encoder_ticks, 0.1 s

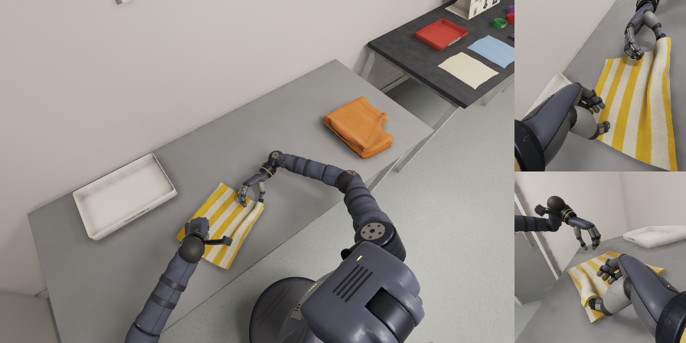R joints 44 44 -53 71 141 -75 -41, 490 -157 848, -56 67 -50, 59 74 32, 47, tips 15 16 124, 21 78 125, 4 77 125, -12 74 122, -28 77 110. L joints 73 40 -77 115 56 -67 39, 512 61 890, 0 0 -100, -80 59 0, 26, tips 15 -26 125, 21 -68 126, 4 -67 126, -13 -67 122, -28 -69 109. Torso joints 626. Base. Camera 177 139 1817, 36 -37 -86, -72 -69 0
2550,2553,1441,2854,3647,1191,1583,47,15,16,124,21,78,125,4,77,125,-12,74,122,-28,77,110,2876,2506,1170,3353,2686,1288,2493,26,15,-26,125,21,-68,126,4,-67,126,-13,-67,122,-28,-69,109,626,0,0,2048

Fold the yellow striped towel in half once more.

2562,2551,1423,2848,3656,1197,1578,47,15,15,124,21,78,125,4,78,125,-12,78,122,-28,81,110,2875,2506,1169,3353,2684,1289,2494,26,15,-26,125,21,-68,125,4,-67,126,-13,-67,122,-28,-69,109,627,0,0,2048
